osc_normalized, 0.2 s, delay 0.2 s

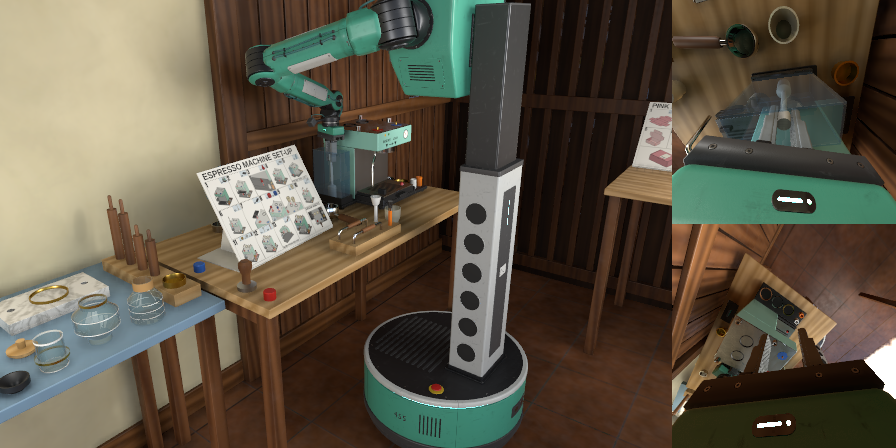R 455 -359 507, 0 0 -100, -70 -71 0, 40. L 477 36 180, 0 1 -100, 95 -30 0, 17. Base. Camera -736 1467 628, 60 -72 -35, -77 -64 -2

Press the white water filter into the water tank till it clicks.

[0.002, 0.000, -0.001, 0.000, 0.000, 0.000, 0.28, -0.002, 0.003, 0.008, 0.000, 0.000, 0.000, 1.00, 0.000, 0.000, 0.000]
